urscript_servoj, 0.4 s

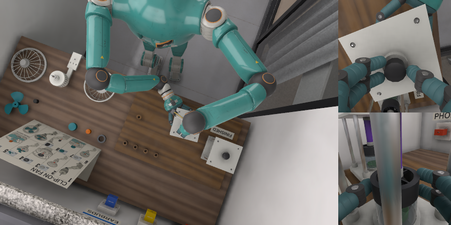R joints 125 20 -112 108 -13 -74 -143, 509 210 91, 74 67 -7, 67 -74 1, 52, tips 0 -34 145, 12 35 146, -12 35 146. L joints 124 72 -67 96 -73 105 -151, 514 213 218, 1 1 -100, -89 45 -1, 26, tips 0 24 146, 12 -19 147, -12 -20 146. Torso joints 369. Base. Camera 542 138 1086, -7 -1 -100, -20 98 0
servoj([2.1765, 0.3520, -1.9572, 1.8898, -0.2260, -1.2920, -2.4948]) # right
rq_move(151) # right
set_thumb([0.000, -0.034, 0.145]) # right
set_index([0.012, 0.035, 0.146]) # right
set_middle([-0.012, 0.035, 0.146]) # right
servoj([2.1600, 1.2485, -1.1702, 1.6836, -1.2824, 1.8405, -2.6314]) # left
rq_move(203) # left
set_thumb([0.000, 0.024, 0.146]) # left
set_index([0.012, -0.019, 0.147]) # left
set_middle([-0.012, -0.020, 0.146]) # left
set_torso([0.369])
set_base([0.000, 0.000, 0.0000])

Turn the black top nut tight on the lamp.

servoj([2.1644, 0.3477, -1.9656, 1.8811, -0.2420, -1.2952, -2.4885]) # right
rq_move(180) # right
set_thumb([0.000, 0.002, 0.131]) # right
set_index([0.012, 0.005, 0.138]) # right
set_middle([-0.012, 0.005, 0.138]) # right
servoj([2.2084, 1.2607, -1.2451, 1.6797, -1.2584, 1.8057, -1.8163]) # left
rq_move(187) # left
set_thumb([0.000, 0.027, 0.146]) # left
set_index([0.012, -0.025, 0.147]) # left
set_middle([-0.012, -0.024, 0.146]) # left
set_base([0.000, 0.000, 0.0004])
